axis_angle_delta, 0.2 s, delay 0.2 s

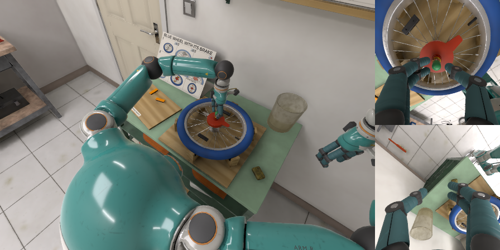R 498 -399 304, 0 0 -100, -77 63 0, 40, tips 0 -29 146, 12 28 147, -12 28 147. L 517 48 179, 0 -1 -100, -66 -75 0, 28, tips 0 23 146, 12 -22 146, -12 -22 146. Base. Camera -11 -248 820, 46 42 -78, 68 -74 0

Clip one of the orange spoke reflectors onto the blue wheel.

right position: 0.0 0.0 0.0; gripper: 4.1; thumb: 0.0 0.0 0.0; index: 0.0 0.1 0.0; middle: 0.0 0.1 0.0
left position: 0.0 0.0 1.0; gripper: 3.0; thumb: 0.0 0.1 0.0; index: 0.0 -0.1 0.0; middle: 0.0 -0.1 0.0
base: 0.0 0.0 0.0
